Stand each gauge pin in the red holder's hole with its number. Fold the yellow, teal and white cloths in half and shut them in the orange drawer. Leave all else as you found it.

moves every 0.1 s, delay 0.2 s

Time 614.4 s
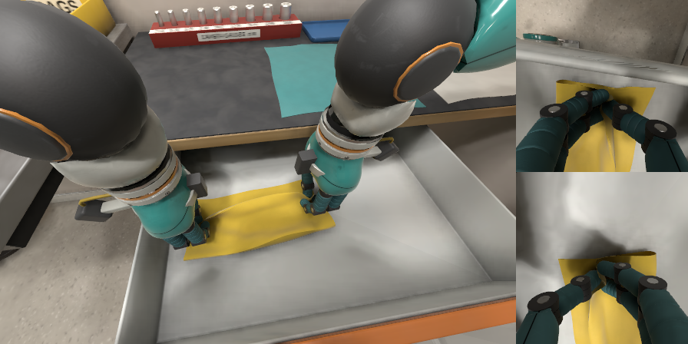C558 R521574283500600498522498403000t500491646i512503647m488505647e591488290 L473574270500600499477501597000t500508645i512500646m488497647e402493266 E492557

hold
R500499500 L500499500
R500496500 L500497500
R500494500 L500495501
R500494501 L500494501
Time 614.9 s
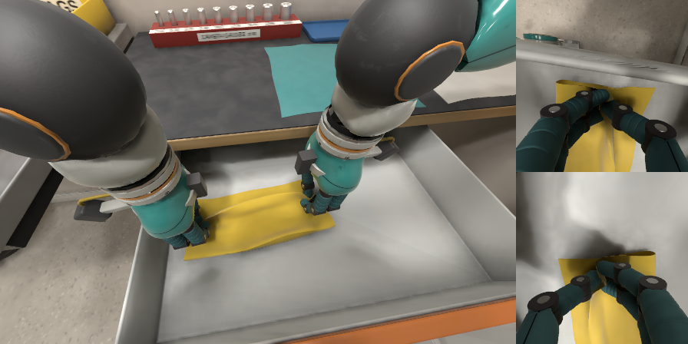C558 R522573283500600498522498403000t500491646i512503647m488505648e591488290 L473573270500600499477501597000t500508645i512500646m488498647e402493266 E492557

R499494502 L500494502
R499495503 L500495503
R499497504 L499496504
R499498505 L498498506
R498498506 L499499507
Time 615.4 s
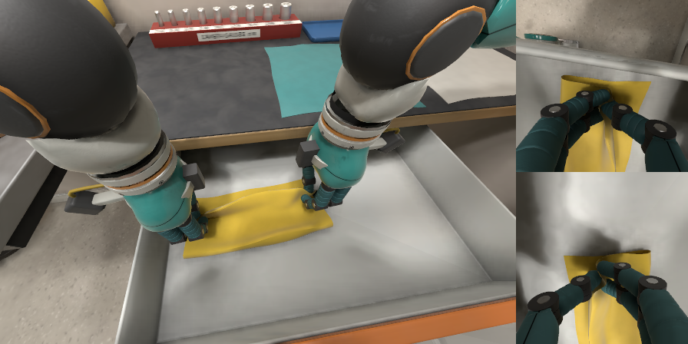C558 R521570283500600499522499403000t500491646i512503647m488505648e592486291 L473571271500600499477501597000t500508645i512500646m488498647e402491267 E492557

R498499506 L499499506
R499499506 L499498506
R499499505 L499499506
R499499504 L499499504
L499500502
